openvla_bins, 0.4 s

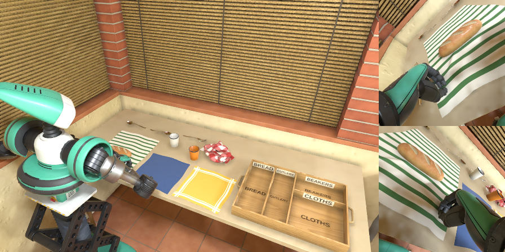R -418 268 1640, 0 85 53, 47 -47 75, 0, tips 16 48 119, 21 57 123, 4 59 123, -12 60 122, -28 62 110. L -646 208 1737, 2 84 54, -45 49 -75, 4, tips 15 -38 124, 21 -57 125, 5 -58 124, -13 -54 122, -27 -55 109. Base. Camera 1915, -1 -84 -54

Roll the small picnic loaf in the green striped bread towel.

128 128 128 128 128 128 52 126 107 135 128 139 131 128 133 130 128 132 128 129 131 128 128 128 128 128 128 128 17 128 128 128 128 128 128 128 128 128 128 128 128 128 128 128 128 128 128
